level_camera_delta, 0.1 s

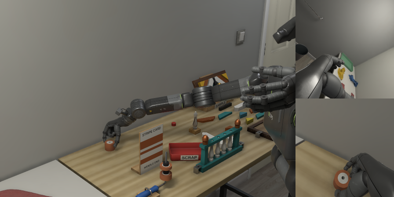R -182 906 1696, -26 92 -28, -74 0 67, 37, tips 15 9 124, 15 78 125, 7 43 74, -10 40 66, -22 39 59. L 243 316 892, -91 10 41, 39 -19 90, 96, tips 15 12 123, 21 -106 124, 4 -106 125, -13 -107 122, -28 -104 102. Base. Camera 942, 0 37 93, 100 0 0

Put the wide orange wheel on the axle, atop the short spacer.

R500503501500500500494t500504500i500495500m500500500r500500500l501500499 L500500500500500500500 B500500500
